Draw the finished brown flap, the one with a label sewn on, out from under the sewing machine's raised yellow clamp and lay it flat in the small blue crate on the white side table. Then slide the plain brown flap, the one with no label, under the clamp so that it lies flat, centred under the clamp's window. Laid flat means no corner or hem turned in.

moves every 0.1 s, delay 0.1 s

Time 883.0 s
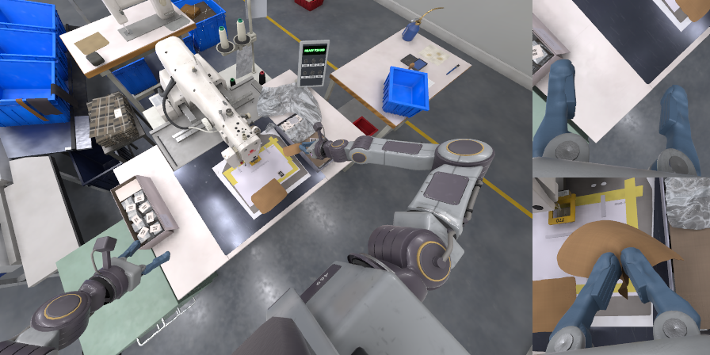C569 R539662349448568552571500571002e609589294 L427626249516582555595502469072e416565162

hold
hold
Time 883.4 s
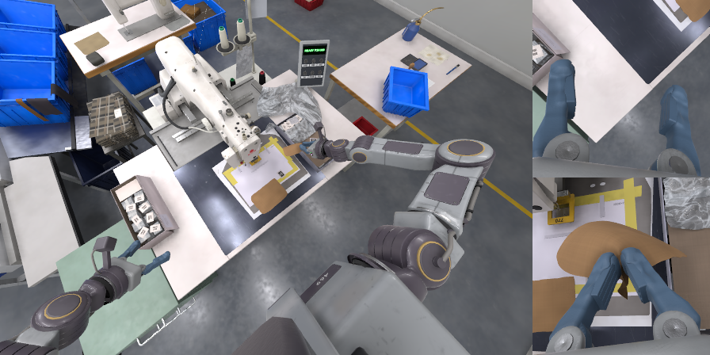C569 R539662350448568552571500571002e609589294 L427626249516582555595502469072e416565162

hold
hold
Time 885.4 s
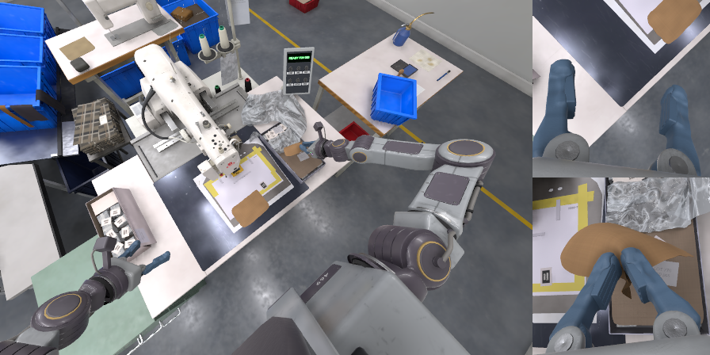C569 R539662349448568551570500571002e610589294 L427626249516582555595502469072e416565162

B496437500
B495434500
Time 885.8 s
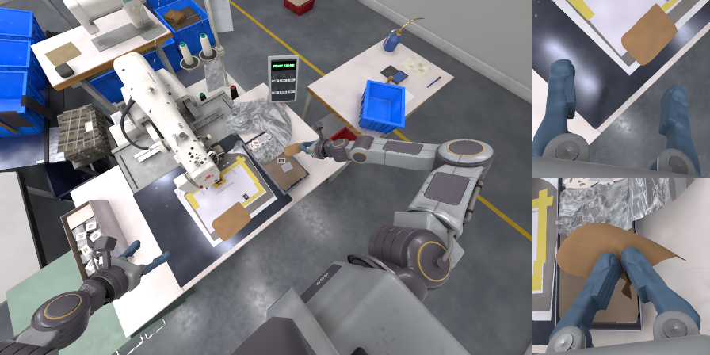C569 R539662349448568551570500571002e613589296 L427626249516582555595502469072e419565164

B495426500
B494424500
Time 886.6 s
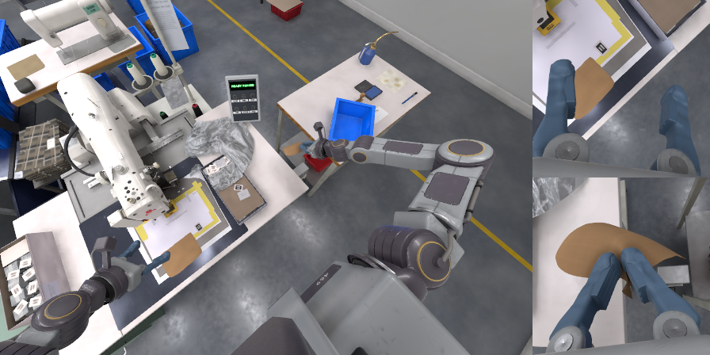C569 R539662350448568551570500571002e609589294 L427626249516582555595502469072e416565162

B494425500
B495428500
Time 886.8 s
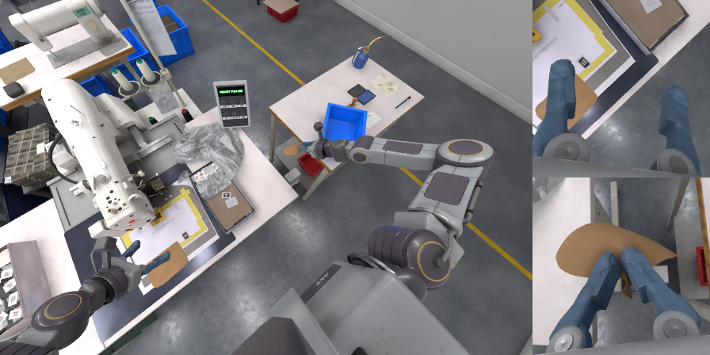C569 R539662350448568551570500571002e609589294 L427626249516582555595502469072e416565162

B495430500
B496433500
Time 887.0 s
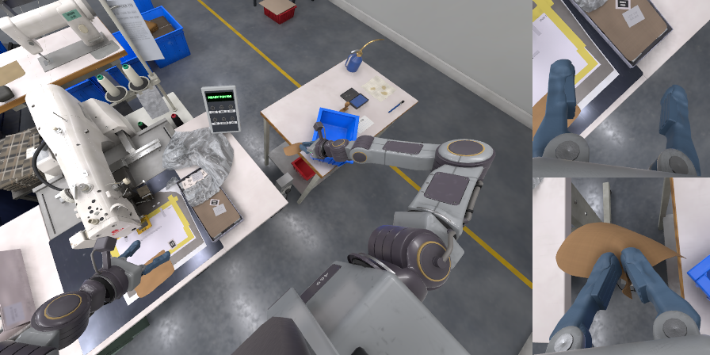C569 R539662350448568551570500571002e609589294 L427626249516582555595502469072e416565162

B496437500
B496441500
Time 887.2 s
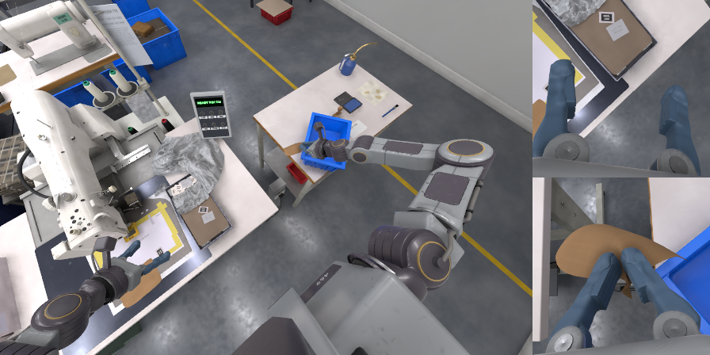C569 R539662350448568551570500571002e609589294 L427626249516582555595502469072e416565162

B496444500
B496448500
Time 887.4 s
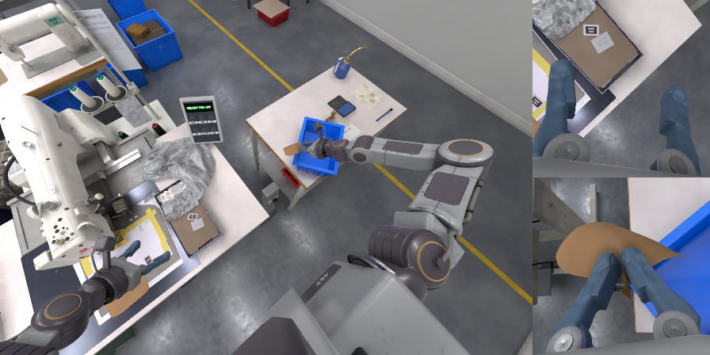C569 R539662350448568551570500571002e609589294 L427626249516582555595502469072e416565162

B496453500
B497458500
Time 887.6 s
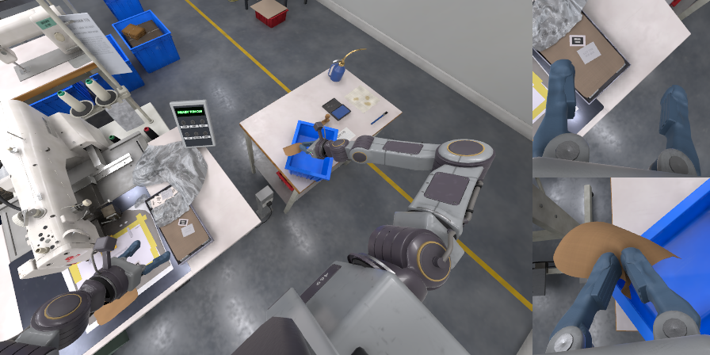C569 R539662350448568551570500571002e609589294 L427626249516582555595502469072e416565162

B498463500
B498469500
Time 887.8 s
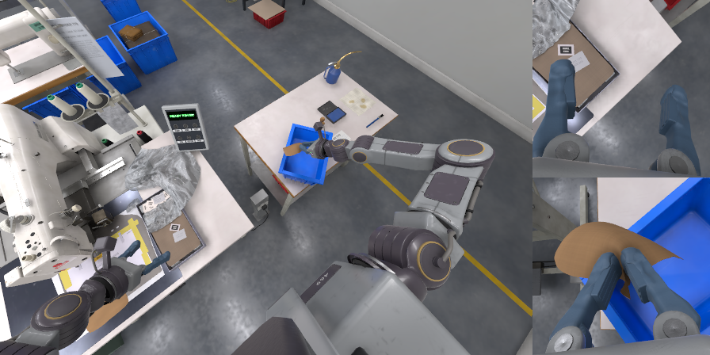C569 R539662349448568551570500571002e611589295 L427626249516582555595502469072e417565163

B498475500
B498480500
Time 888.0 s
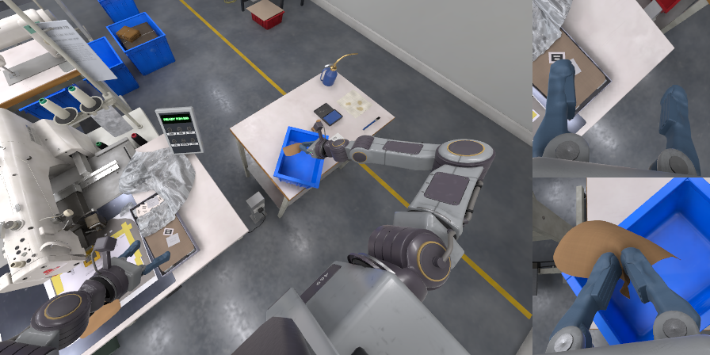C569 R539662350448568551570500571002e610589294 L427626249516582555595502469072e417565162

B499486500
B499492500
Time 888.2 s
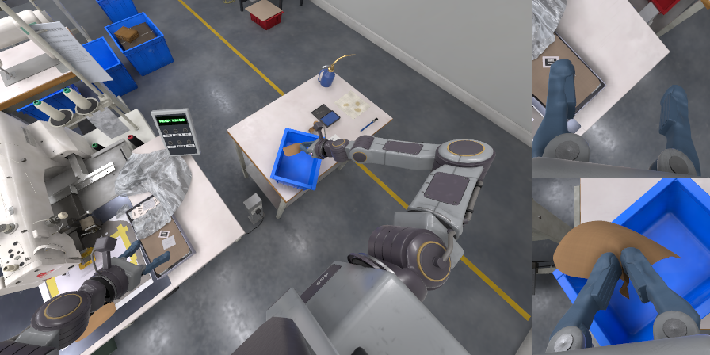C569 R539662350448568551570500571002e609589294 L427626249516582555595502469072e416565162

hold
hold
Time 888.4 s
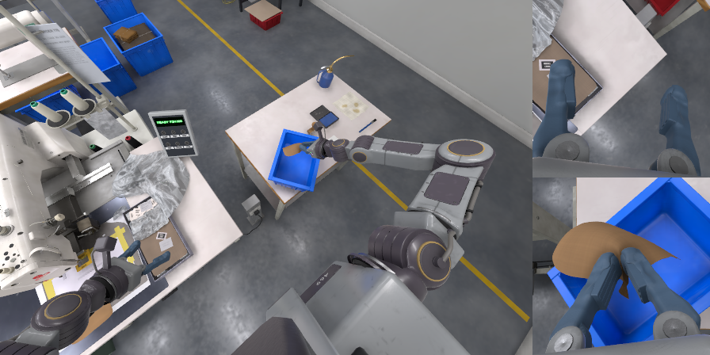C569 R539662350448568551570500571002e609589294 L427626249516582555595502469072e416565162

hold
hold
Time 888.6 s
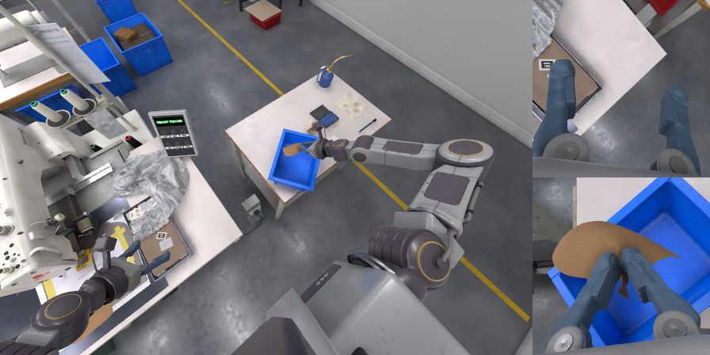C569 R539662349448568551570500571002e609589294 L427626249516582555595502469072e416565162

hold
hold
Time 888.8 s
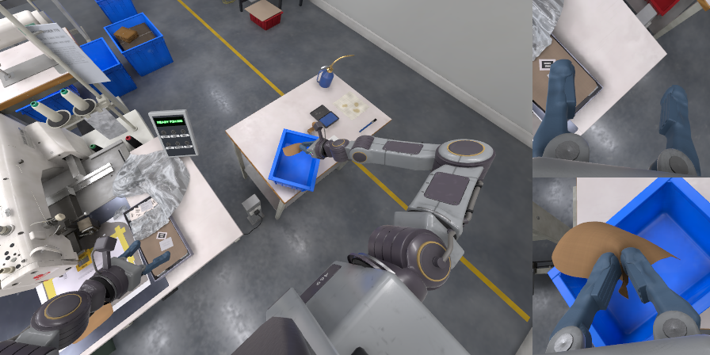C569 R539662350448568551570500571002e609589294 L427626249516582555595502469072e416565162

hold
hold
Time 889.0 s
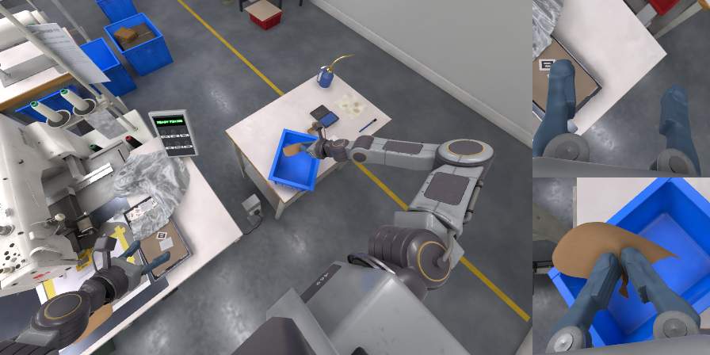C569 R539662350448568551570500571002e609589294 L427626249516582555595502469072e416565162

hold
hold
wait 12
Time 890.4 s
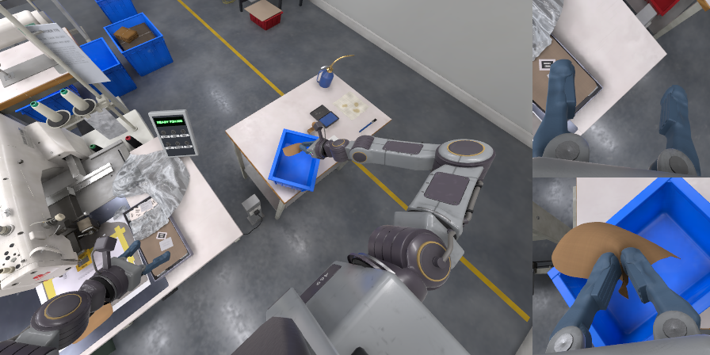C569 R539662350448568551570500571002e609589294 L427626249516582555595502469072e416565162

hold
hold
